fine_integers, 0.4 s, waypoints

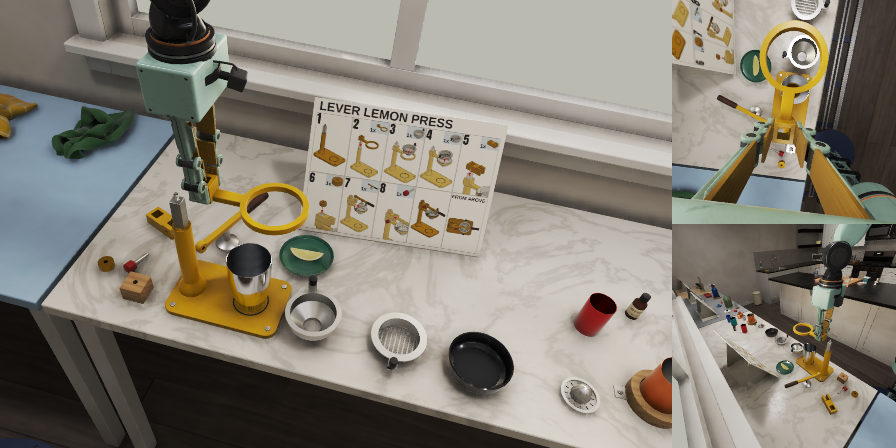R 470 -442 289, 1 -2 -100, -100 1 -1, 35. Base. Camera -138 -768 879, 70 11 -71, 23 -97 8
46998,-44225,28942,22115,-22231,369,3547,0,0,0

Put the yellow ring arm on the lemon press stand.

45017,-39883,29308,22213,-22247,41,2576,0,3,0
